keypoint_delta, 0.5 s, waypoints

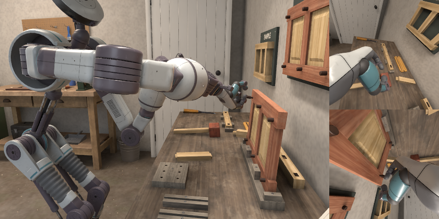R 362 170 1083, 83 -26 49, 10 94 33, 10, tips 24 36 134, 26 79 134, 9 54 92. L 179 207 1337, 69 67 -26, -19 -18 -97, 12, tips 24 -35 133, 26 -81 136, 9 -54 93. Base. Camera 466, -1 22 98, 100 2 0

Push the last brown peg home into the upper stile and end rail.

R518500499499496499500504502t500499500i500503502m500500500 L501500500500502504499500496t501500500i500500501m500500499 B500500500
